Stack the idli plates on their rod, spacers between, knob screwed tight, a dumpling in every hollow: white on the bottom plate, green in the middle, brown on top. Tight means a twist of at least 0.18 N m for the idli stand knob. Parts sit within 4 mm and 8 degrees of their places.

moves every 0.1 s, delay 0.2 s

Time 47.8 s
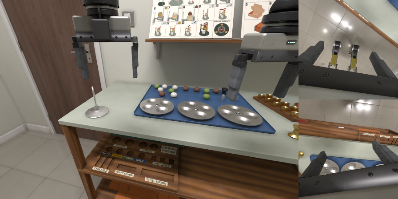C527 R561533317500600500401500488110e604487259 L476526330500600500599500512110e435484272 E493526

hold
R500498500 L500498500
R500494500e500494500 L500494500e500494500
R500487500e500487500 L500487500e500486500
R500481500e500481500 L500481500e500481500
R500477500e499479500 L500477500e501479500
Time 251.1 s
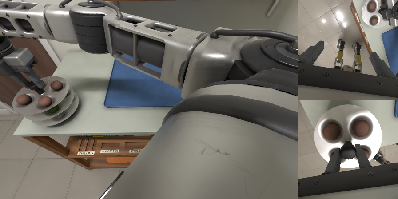C553 R401582327500600500600500490034e473531319 L402516276500600500563500578110e416474206 E449552

R500503499500559500500
R500503499500559500500
R500503499500544500500
R500503499500521500500
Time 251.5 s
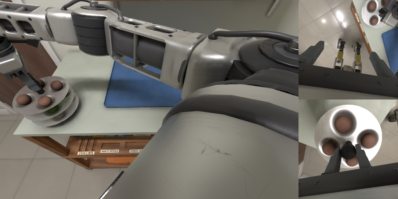C553 R402582327500600500556500417034e473533319 L402516276500600500563500578110e416474206 E449552

hold
hold
R499503500500500500512
hold
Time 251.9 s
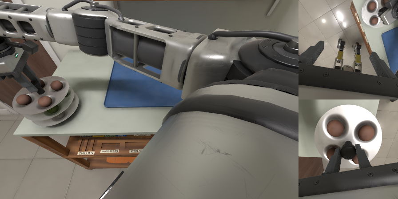C553 R402582327500600500530500405034e473533319 L402516276500600500563500578110e416474206 E449552

R500501500
R501499500500485501500
R501498500500462500500
R500498500500447500500
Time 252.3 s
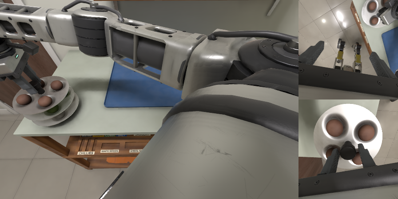C553 R402583326500600500532500405046e473533319 L402516276500600500563500578110e416474206 E449552

R499499499500443500500
R500500501500442500500
R500500500500442500500
R500500500500442500500
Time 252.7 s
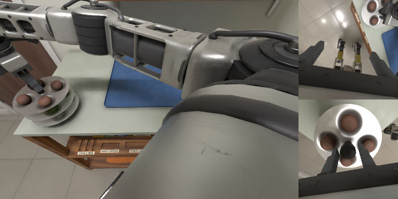C552 R402583326500600500589500454046e473533319 L402516276500600500563500578110e416474206 E449552

R500500500500442500500
R500500500500442500500
R500500500500442500500
R500500500500442500500
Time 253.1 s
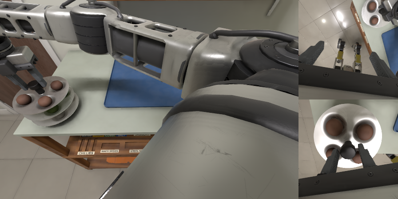C553 R402583326500600500592500538046e473532319 L402516276500600500563500578110e416474206 E449552

R500500501500442500500
R500500501500442500500
R500500500500443500500
R500500500500442500500
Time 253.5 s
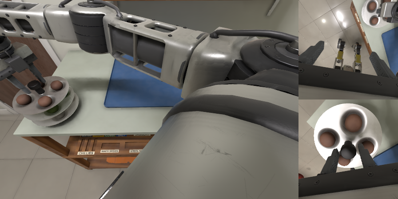C553 R402583326501600500531500595046e473531319 L402516276500600500563500578110e416474206 E449552

R500500500500442500500
R500500500499442500500
R500500500500442500500
R500500500500454500500
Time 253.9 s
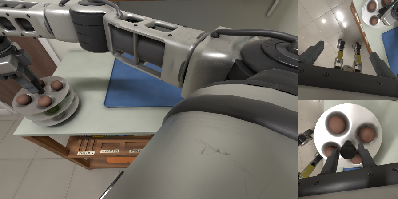C553 R402582326500600501448500586046e473531320 L402516276500600500563500578110e416474206 E449552

R500500500500473500460
R500500499500488500460
R500500500500496500465
hold
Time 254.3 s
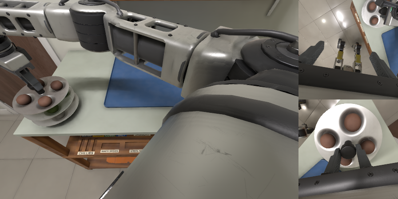C553 R402582327500600501410500544034e474530320 L402516276500600500563500578110e416474206 E449552

hold
R500501499500515500500
R500502499500537500500
R500503499500551500500
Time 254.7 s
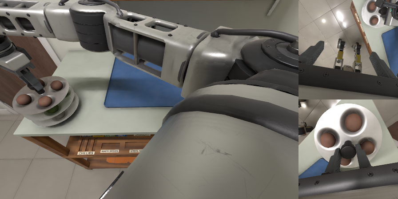C553 R402582327500600500411500545034e474530320 L402516276500600500563500578110e416474206 E449552

R500503500500555500500
R500503500500556500500
R500503500500557500500
R500503500500557500500
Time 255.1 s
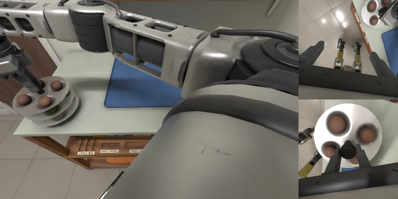C552 R402583327500600500464500593034e473531320 L402516276500600500563500578110e416474206 E449552

R500504500500556500500
R500505500500556500500
R500506500500557500500
R500506500500557500500
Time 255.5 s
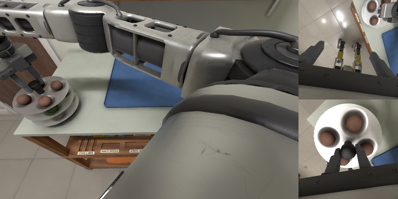C552 R402583327500600500545500589034e473531319 L402516276500600500563500578110e416474206 E449552

R500506500500557500500
R500506500499556500500
R500506500499556500500e500507500
R500506500499543500500e500508500
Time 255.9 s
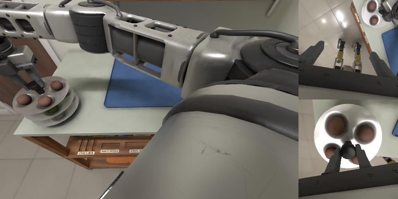C552 R401583327500600500596500526034e473531319 L402516276500600500563500578110e416474206 E449552

R500506500500521500500
hold
hold
hold
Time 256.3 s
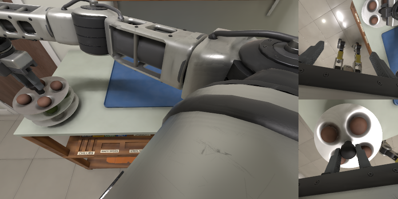C552 R401583326500600500598500480034e473533319 L402516276500600500563500578110e416474206 E449552

hold
R500505501499502499516
hold
R500504501
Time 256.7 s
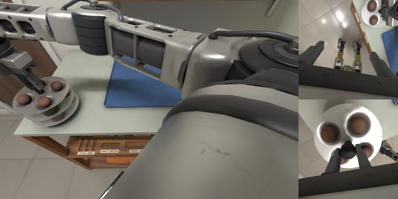C552 R401583326500600500598500480034e473533319 L402516276500600500563500578110e416474206 E449552

hold
hold
R500493500
R500484500
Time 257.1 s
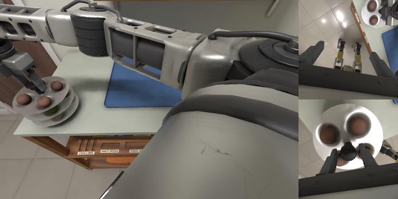C552 R401584326500600499598499478050e473533319 L402516276500600500563500578110e416474206 E449552

R504472500
R509465499
R520468498
R533477496
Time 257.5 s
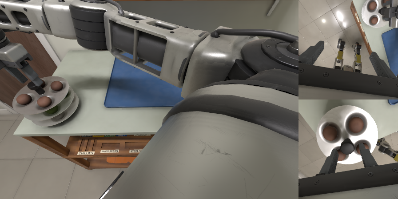C552 R403575326500600499598500478050e473530320 L402516276500600500563500578110e416474206 E449552

R541486496500500500500
R544492496e538497532
R544497495e539495528
R543499495e537493523
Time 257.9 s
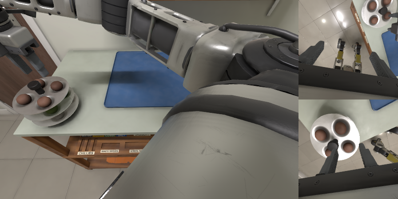C553 R417566325500600500598500478050e485528332 L402516276500600500563500578110e416474206 E449552

R535503496e531495517
R524508497
R513508498
hold
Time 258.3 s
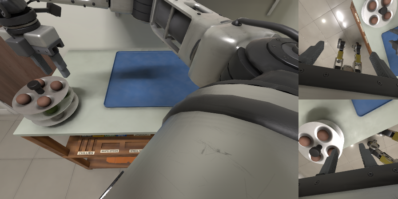C553 R433566323500600500598500478050e500525342 L402515276500600500563500578110e416475206 E449552

hold
hold
hold
hold
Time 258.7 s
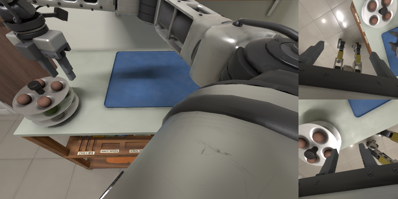C553 R435568323500600500598500478050e503526343 L402516276500600500563500578110e416474206 E449552

hold
hold
hold
hold
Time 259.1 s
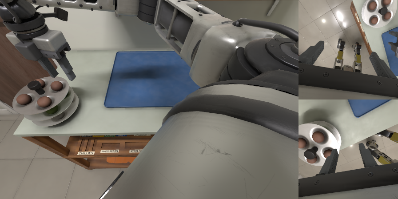C553 R435568323500600499598500478050e503526343 L402516276500600500563500578110e416474206 E449552

hold
hold
hold
hold
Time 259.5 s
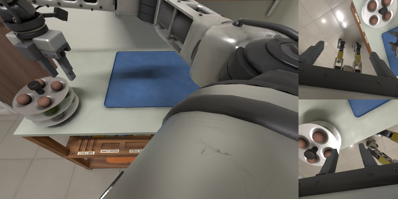C553 R435568323500600499598500478050e503526343 L402516276500600500563500578110e416474206 E449552

done
